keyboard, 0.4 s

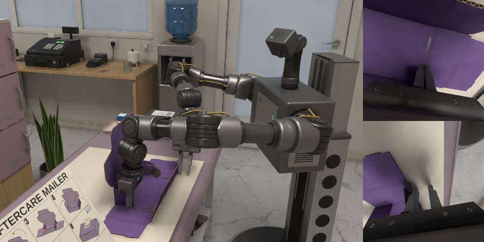R 19 708 1307, -9 94 -33, 97 0 -25, 24. L -171 716 1069, -8 100 2, -25 0 -97, 2. Base. Camera 736, 0 36 93, 100 -1 0

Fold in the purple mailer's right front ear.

R> a27 s31 z61 L> x2
